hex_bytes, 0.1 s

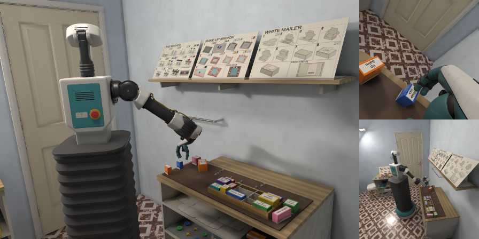R -11 602 1610, -1 100 -2, -72 1 69, 48, tips 15 15 124, 24 78 126, 7 78 126, -10 40 66, -22 39 59. Base. Camera 699, -1 21 98, 100 6 0

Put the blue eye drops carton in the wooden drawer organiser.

8058688567E97FF85B813800800800800800800800800800800800800800800800800800800
